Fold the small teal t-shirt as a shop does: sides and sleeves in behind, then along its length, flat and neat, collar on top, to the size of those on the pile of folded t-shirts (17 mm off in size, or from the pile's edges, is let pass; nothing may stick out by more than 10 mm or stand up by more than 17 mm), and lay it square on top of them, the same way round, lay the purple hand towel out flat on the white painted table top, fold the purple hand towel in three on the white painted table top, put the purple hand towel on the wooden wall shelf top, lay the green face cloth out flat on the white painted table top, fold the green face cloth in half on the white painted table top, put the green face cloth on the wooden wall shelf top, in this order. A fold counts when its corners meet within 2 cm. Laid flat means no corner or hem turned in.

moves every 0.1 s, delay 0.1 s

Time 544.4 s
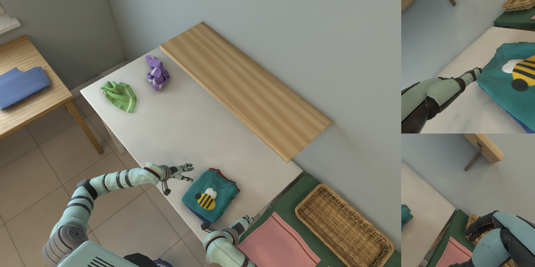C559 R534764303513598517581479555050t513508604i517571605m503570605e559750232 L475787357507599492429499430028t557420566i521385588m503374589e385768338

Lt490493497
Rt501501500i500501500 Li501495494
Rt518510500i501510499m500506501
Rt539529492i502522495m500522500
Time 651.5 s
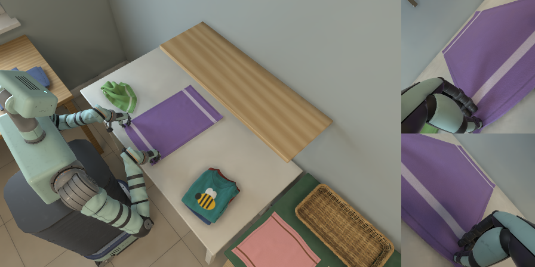C559 R440816395500600500578500562007t513527606i518546607m504547606e437790309 L399816447500600500422500437008t513473606i518452606m503453605e312800440

Rm500494499 Li500507499m500506500
Rt500509498i499495499m500498499 Li500508498m500501500
Rt500516496i499491497m500497498 Lt501488497i499506498m500502499
Rt501522493i498487495m500496497 Lt501481494i499509496m500503497
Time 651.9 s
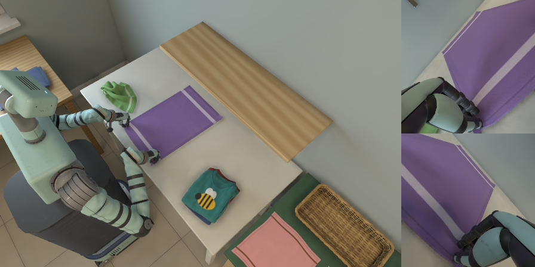C559 R440816395500600500578500562004t513527606i518543606m504542606e437790309 L399816447500600500422500437003t513473606i518457606m503458605e312800440

Rt502524492i498486494m500495497 Lt502476492i498512495m500505497
hold
hold
hold
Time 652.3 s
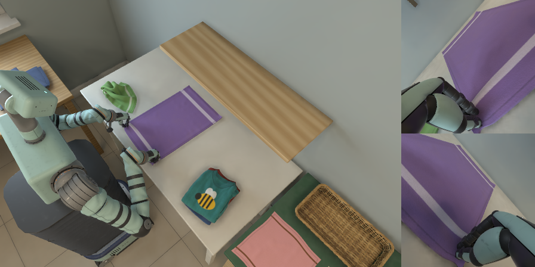C559 R440816395500600500578500563000t511536604i518539604m503539604e436790309 L399816447500600500422500437000t512471606i517457606m503459604e312801440

Rm501497499 Lt503477492i500513495
hold
Rt503515494 Lm501504498
hold
R500500500t503512495i498493496m500500499 Lt502481493i499510496m501501499
R500499500t502497500i499506501m499512502 L500501501t501496498i500494501m500490502
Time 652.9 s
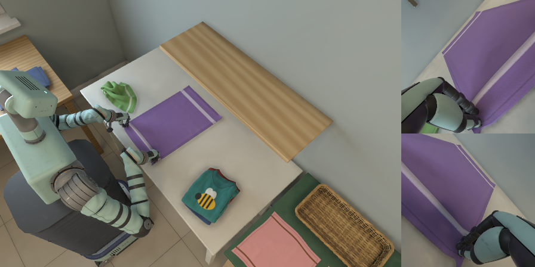C559 R440816395500600500578500563000t512537604i519539604m504538604e436790309 L399816447500600500422500437000t512471606i518457606m503459604e312800440

R501499501t501479501i500522502m499523503 L500500501t500513499i500480501m500477502
R501498501t501475501i499527501m499524502 L500500501t500519499i500477500m500474501
R501498501t501472500i499526500m500520500 L500499501t500521499i500477498m500478499
R501499501t500481498i498522497m500519498 L500499501t500517498i500480496m500485498
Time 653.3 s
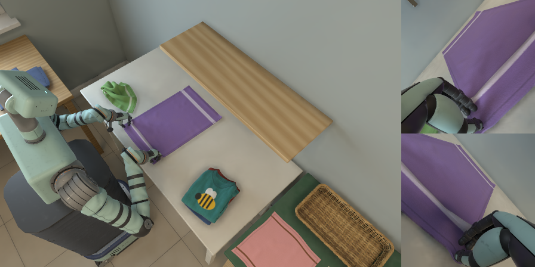C559 R440816395500600499578500563028t513519605i519559606m503559606e437790309 L399816447500600500422500437030t512482605i517442606m503438606e312801440

R501498501t500493499i498515497m500514498 L501499501t500508499i500485496m500490498
R501497501t499500500m500510498 L501498501t500501500i500492498m500499500
R501496501t500503501i500499501m500500501 L501496501t500497501i500502501m500503501
R500494500i501493502m500495502 L500495500i500506502m500505501
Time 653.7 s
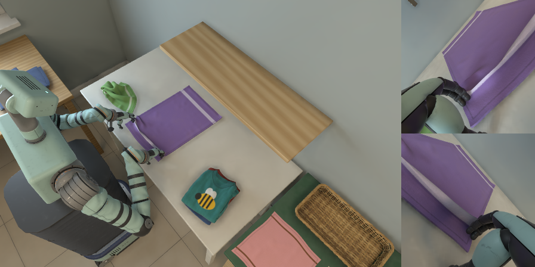C559 R441815396500600499578500563056t513508604i516577603m503576603e437790310 L400816448500600500422500437055t512493604i517424603m503427604e313801440

R500494500m500493502 L500494500i500506502
R499495500i501495501 L500495500t500499500
R499496500m500498500 L500496500
hold
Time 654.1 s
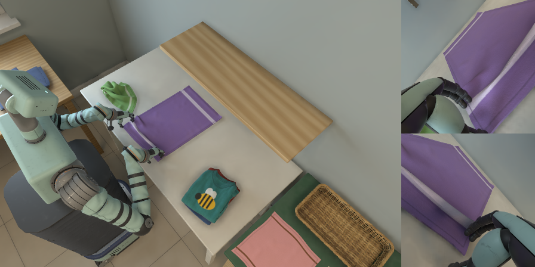C559 R441814396500600499578500563047t513510605i518569605m503569606e437790311 L400814448500600500422500437047t513490605i517431605m503431605e314801440

hold
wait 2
R498500499500500501500
R497502498499500503500
R497503498498500503500
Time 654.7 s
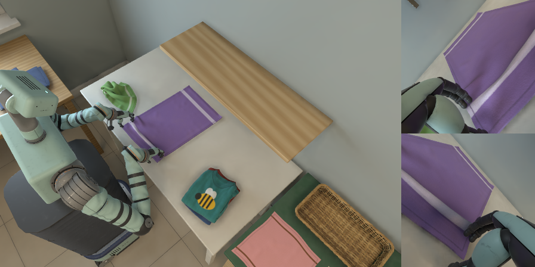C559 R441814396499600499578501562046t513510605i518569605m503569605e437790311 L400814448500600500422500437047t513490605i517431605m503431605e314801440

R497503499498500502500
R498501499
R499499499500500501500
hold
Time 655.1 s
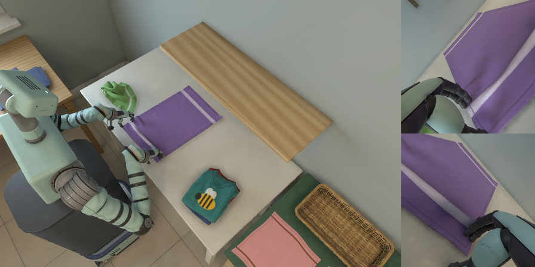C559 R440815395496600497578505562046t513510605i518569605m503569605e436791311 L400814448500600500422500437047t513490605i517431605m503431605e314801440

hold
hold
R499499500
R500500500
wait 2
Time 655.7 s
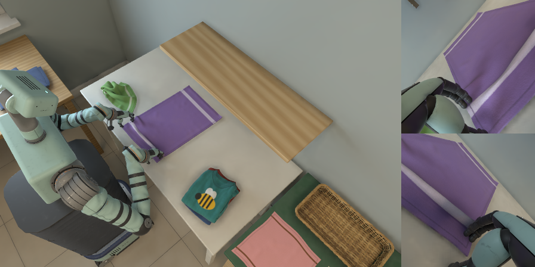C559 R440815395496600497578505562046t513510605i518569605m503569605e436791311 L400814448500600500422500437047t513490605i517431605m503431605e314801440

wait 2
R499500499
hold
R499500500
R498501499
R495501496
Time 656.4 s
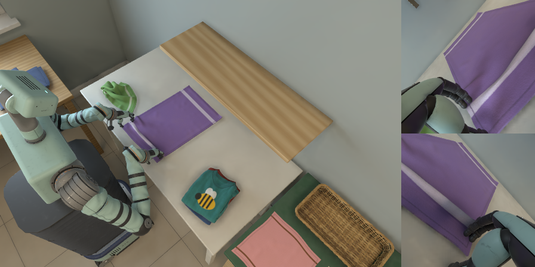C559 R440816395496600497578505562046t513510605i518568605m503569605e436791311 L400814448500600500422500437047t513490605i517431605m503431605e314801440

R493500494
R493500494m501499500
R493500495
R493500495
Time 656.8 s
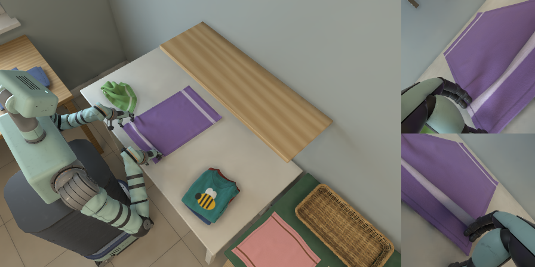C559 R438816393496600498578505562047t513510605i518569605m504569605e435791309 L400814448500600500422500437047t513490605i517431605m503431605e314801440

R492500494m500499500
R492499494
R493499494
R493500494i499499500
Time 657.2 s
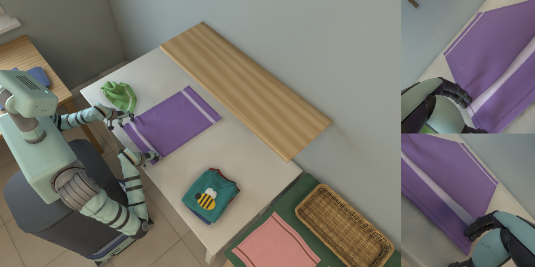C559 R435816391496600498578505562047t513510605i518569605m504569605e433792307 L400814448500600500422500437047t513490605i517431605m503431605e314801440

R494500496
hold
hold
Ri500499500
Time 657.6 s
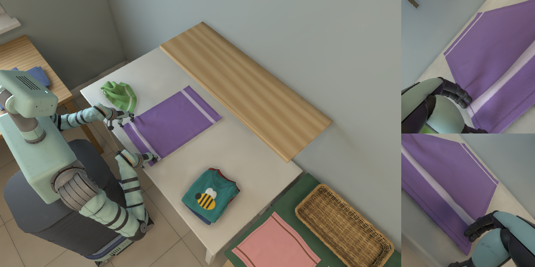C559 R433816390496600498578505562046t513510605i517569605m504569605e432792306 L400814448500600500422500437047t513490605i517431605m503431605e314801440

Rm499499501
R499497499500500499500i501499500
R500493499501500497500 L500498499501500500500
R502492502502500497500
R507494506 L500499499
R511496508m501501499
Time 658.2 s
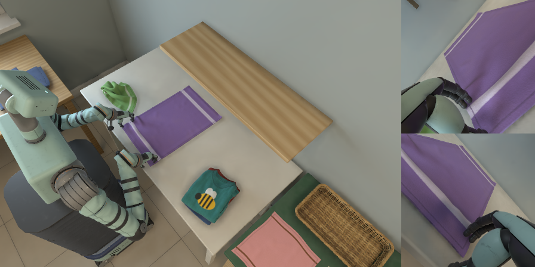C559 R434814391499600499578501563046t513510605i518568605m503568606e432792307 L400813448500600501422500437047t513490605i517431605m503431605e315801439

R513497510500500499500 L500499500
R512500509 L500500500
R508503506 L500501500
R504503503e506496501 L499501500
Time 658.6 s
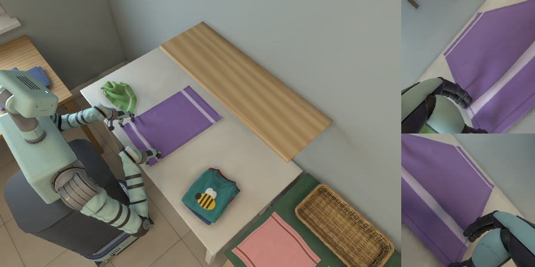C559 R440814395500600499578501562046t513510605i518568605m504569605e435791310 L401814448500600501422500437047t513490605i517431605m503431605e315801440

hold
hold
hold
L500500499
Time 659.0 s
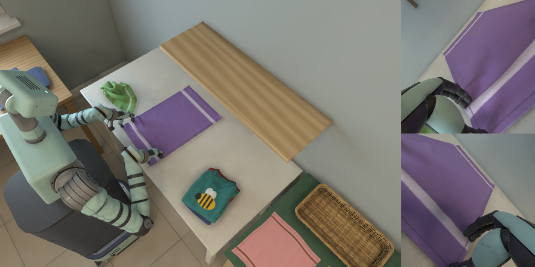C559 R441815395500600499578501563046t513510605i518568605m504569605e436791310 L401814448500600501422500437047t513490605i517431605m503431605e314801440

R499501500 L500501499
R499502500 L499501500
R500502499 L499502500
R500502499i500501500 L499502499
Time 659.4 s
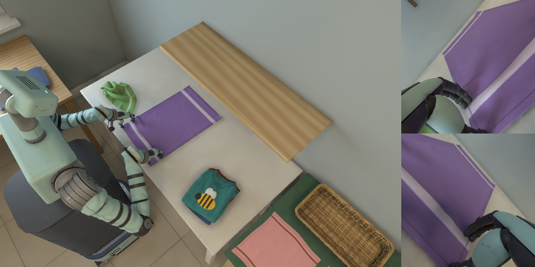C559 R441816395500600499578501563046t513510605i518568605m504569605e436791310 L401816448500600501422500437047t513490605i517431605m503431605e314800440

R499502500 L499502499
R499502500 L500502500
Li500501500
R500502499m499500501
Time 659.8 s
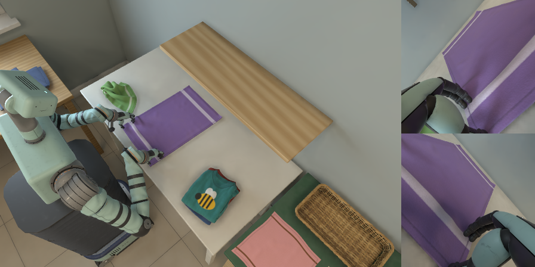C559 R441816395500600500578500563046t513510605i518568605m504569605e436791310 L401816448500600501422501437047t512490605i517431605m503431605e314800440

L500502500
Ri499501500
Rt499500500 Lm500500501
Li501501501
Lt501500500
Ri500501500
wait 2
R500502500t500505500i500495500m500495500 Lt500495500i500505499m500505500
R501502501 L501502501
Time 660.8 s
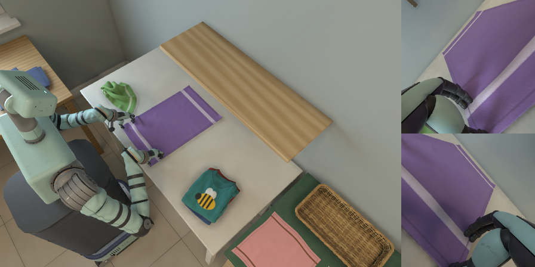C559 R441816395500600500578500563045t513510605i517568605m503568605e436790310 L401816448501600501422501437046t513490604i518432606m504432605e314800440

R502502501i500495500m500495500 L502501501i500505500m500505500
Rt500505500i500495500m500495500 Lt500495500i500505500m500505500
Ri500495500m500495500 L500502500i500505500m500505500
Rt500505500i500495500m500495500 Lt500495500i500506500m500505500
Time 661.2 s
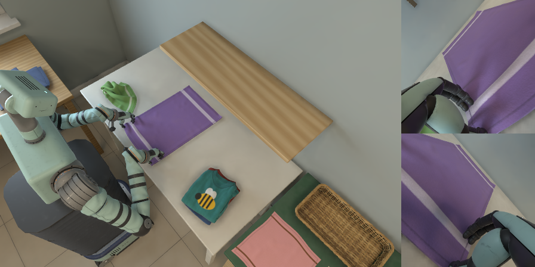C559 R441816396500600499578500563037t512513605i517563605m503562605e437790310 L401816449500600501422501437037t513487605i518438605m504438605e314800441

Rt500505500i500495500m500495500 Li500505500m500505500
Rt500505500i500495500m500496500 Lt500495500i500505500m500505500
Rt500506500i500495500m500496500 Lt500495500i500506500m500505500
Ri500495500m500496500 Lt500494500i500506500m500505500
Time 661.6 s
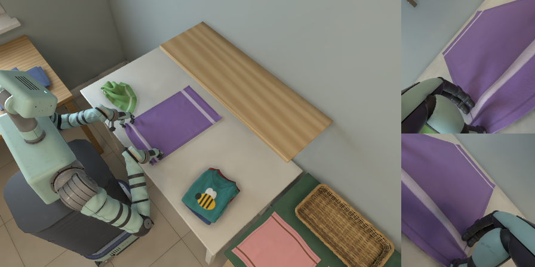C559 R441816396500600499578500563029t512516605i517558605m503558605e437790310 L401816449500600501422501437029t512484605i518443606m504444605e314800441

Rt500506499i500495500m500496500 Lt500494500i500506500m500505500
Rt500507499i500495500m500496500 Lt500494500i500506500m500505500
Ri500494500m500496501 Lt500493500i500507500m500505500
Rt500505500i500494500m500496500 Lt500493500i500507500m500505500
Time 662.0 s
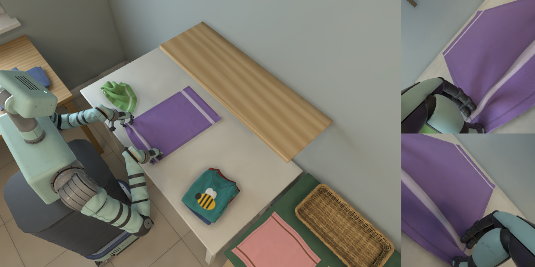C559 R441816396500600500578500562019t512522604i517553606m503554605e437790310 L401816449500600501422501437018t512480605i518449606m504450605e314800441

R498503499t500504500i500494500m500495500 Lt500493499i500507499m500505500
R498503499t500505500i500493499m500494500 L499502499t500492499i500508499m500505500
Rt500506500i500498499 Lt500492500i500507499m500505500
Rt500506500m500494500 Lt501493500i500507499m500505500
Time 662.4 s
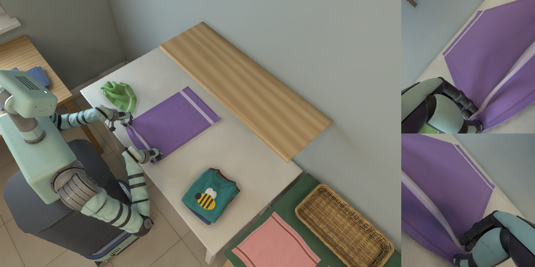C559 R441816396500600500578500562013t512524605i517549606m503548606e436790310 L401816449500600501422501437008t512476605i518455606m504455606e314800440

R499502499t500502500m500494500 L499502500t501498499i500502499m500505500
Rm500494499 Lm500506499
Rt500501499m500493499 L499502500t501489498i499504499m500502499
Rt500507499i500499500m501498499 Lt502482496i499508497m500502498
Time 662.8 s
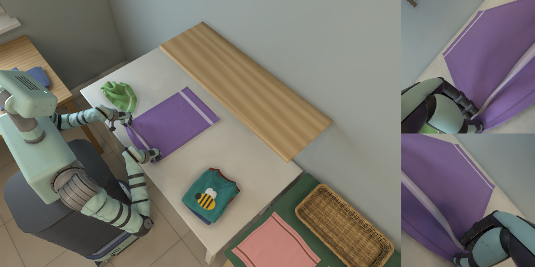C559 R441816396500600499578500563010t513524605i517549605m503543606e436790310 L401816449500600501422501437006t512476605i518458605m504459606e314800440

Rt501514496i500495498m501497498 Lt502477493i499511495m500504497
Rt502520494i500492497m501496497 Lt502477492i499512495
Rt502519493i500491497m500495497
hold
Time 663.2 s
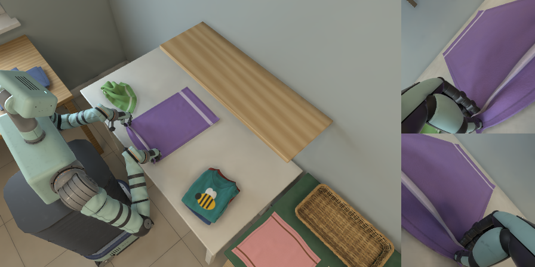C559 R441816396500600499578500563003t513528604i518545604m504543605e436790310 L401816449500600501422501437002t513473605i522460605m503458605e314800440

Rt501517494i499494498 Lt502478492m501506497
hold
Ri499493497m501495498
R500499500 L500500500
R501494501 L501495500500501501500
R503487502501501500500 L503488502
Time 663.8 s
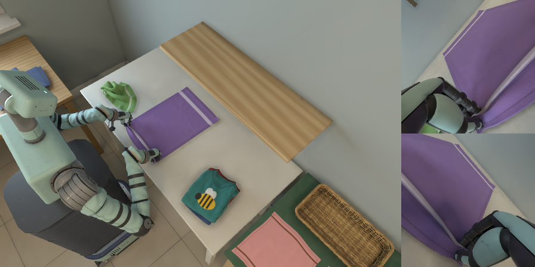C559 R441816396500600499578501563003t513529604i517545604m504543605e436791311 L401816449500600500422500438002t513473605i522460605m504459605e315801440

R504481503 L504482504
R506478505 L506478505
R509477508 L509478507
R512478510 L512479509
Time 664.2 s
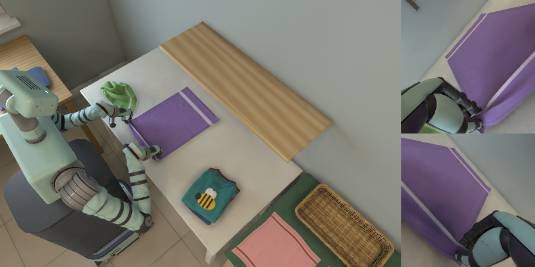C559 R444808398500600500579500562003t513529604i517545604m504543605e438791316 L404808451499600500421500438002t513473605i522460605m504459605e323801439

R514480511e512493517 L514480511
R516483512 L516482512
R517485513 L517485513e522493511
R518489514 L517490513e518492514
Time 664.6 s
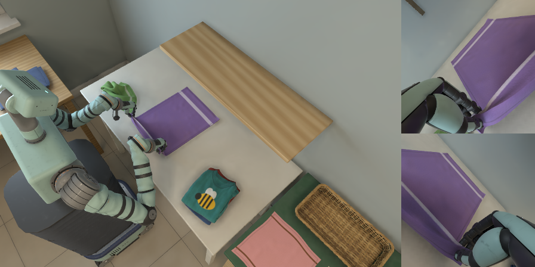C559 R451800403500600500579500562003t513529604i517545604m504543605e443788323 L411800456499600500421499438002t513473605i522460605m504459605e334798442

R518495515 L517495514
R519498515 L518498515500500499500
R519499515 L519499515
R519500515 L519500515
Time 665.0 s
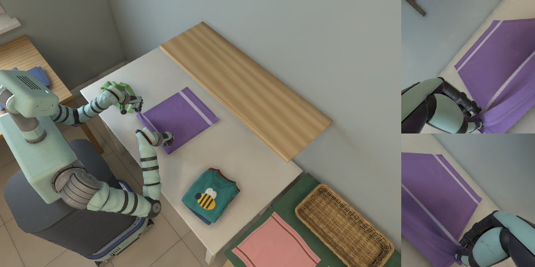C559 R460799410499600500579501562003t513529604i517545604m504543605e447784328 L419799463499600500422499438002t513473605i522460605m504459605e340795447

R519501515 L518501514
R518505514 L517505514
R517510513 L516510514
R516513513 L515514512
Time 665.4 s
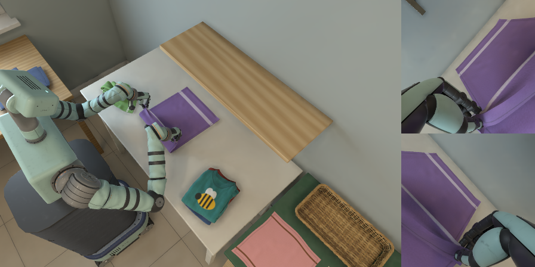C559 R468801417499600500579501562003t513529604i517545604m504543605e449781333 L428801470499600500422499438002t513473605i522460605m504459605e344791452

R515515512 L515515511
R513516510 L513516511
R512516509 L512516510
R510514508 L509515507
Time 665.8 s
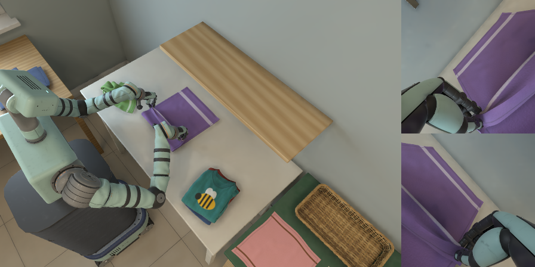C559 R475808423499600500579501562003t513529604i517545604m504543605e450780336 L435808475499600500422499438002t513473605i522460605m504459605e346788455

R507511505 L506511505
R503507503 L503507503
hold
hold
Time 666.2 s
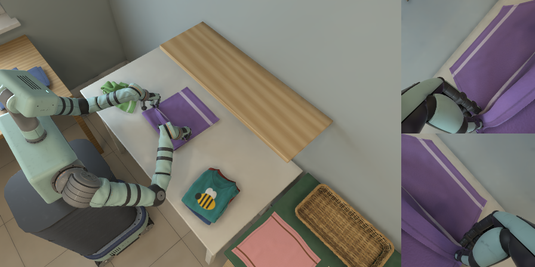C559 R478813425500600500579500562003t513529604i517545604m504543605e450780337 L437813477500600500422500438002t513473605i522460605m504459605e347788455

R499499499
hold
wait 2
Rt501514495i500496498m500497498 Lt501481494i495507497m500503498
R499497500t500501499i501507501m499508501 L500498499t500495498i496495501m499491501
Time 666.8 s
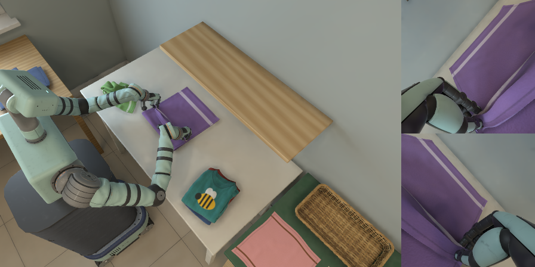C559 R478813425500600500579500562003t513529604i517545604m504543605e450780337 L437813477500600500422500438002t513473605i522460605m504459605e347788455

Rt499486501i501519502m499521501 L500497500t500511499i498480501m499477501
R500497500t499481500i500521501m500523500 L500497501t501517499i499476500m500475500
R501497501t499481500i500517500m500518499 L501497501t501519499i498479498m500481499
R502497501t500490499i500508499 L502497501t500511500i498486499
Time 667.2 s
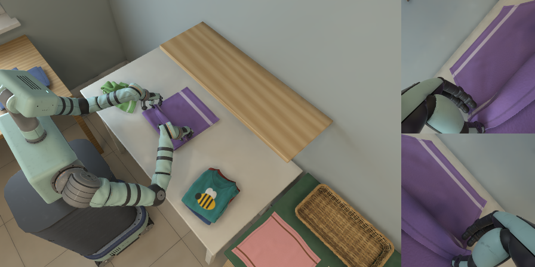C559 R479812425500600500579500562040t512514605i518566605m503565605e450780337 L438813477500600500422500438038t513486604i519437606m503434605e348787456

R503498502t500496500i500503500 L503498502t500504500i499494500m500497500
R504498503 L504498503
R505498505 L505498504500500500500
R506498505 L506498505
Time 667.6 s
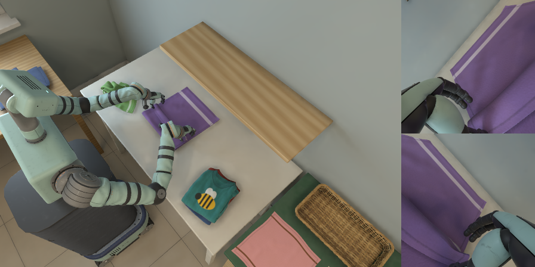C559 R481812427500600500579500562047t512510605i518569605m503569605e451779339 L440813479500600500422500438047t513491604i518431606m503431605e350786456

R507498505 L506498505
R507498505 L507498506
R507498506 L508499506
R508499506 L508498506
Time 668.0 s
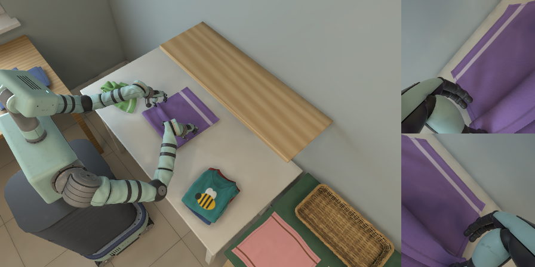C559 R484812430500600500579500562047t512510605i518569605m503569605e451777342 L443813482499600500422499438047t513490604i518431606m503431605e353783457

R508498506 L507497506
R508497507 L507497506
R507497507 L508497507
R507496506 L508496506
